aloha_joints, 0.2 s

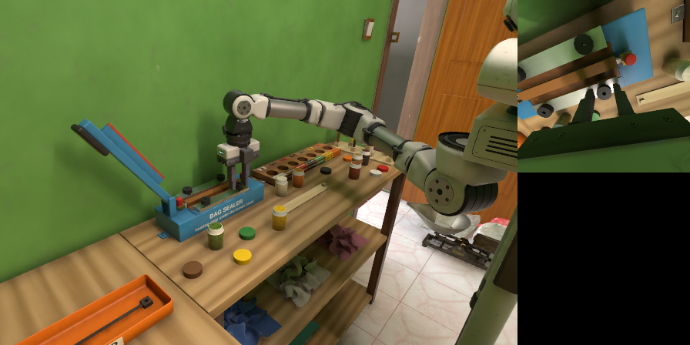R joints 27 97 -80 96 98 -100 -104, 729 184 86, 0 -1 -100, -11 -99 1, 34. Torso joints 512. Base. Camera 149 743 495, 61 -67 -42, -73 -68 4
[0.477, 1.700, -1.390, 1.668, 1.712, -1.750, -1.814, 0.31, 0.512, 0.000, 0.000, 0.000]

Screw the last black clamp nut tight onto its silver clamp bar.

[0.478, 1.696, -1.388, 1.670, 1.707, -1.750, -1.852, 0.19, 0.512, 0.000, 0.000, 0.000]
